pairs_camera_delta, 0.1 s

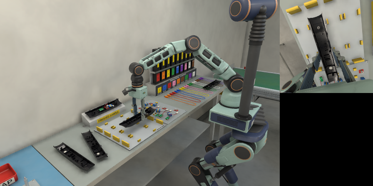R -4 130 1207, 6 93 37, -73 -21 64, 48. Base. Camera 1448, -3 -93 -37

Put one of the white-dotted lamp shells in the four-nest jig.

position x=-26 y=+12 z=-27 rotation rx=-0.1 ry=-0.2 rz=+0.5 grip=-10 | base forward=+0 left=+0 turn_left=+0.0
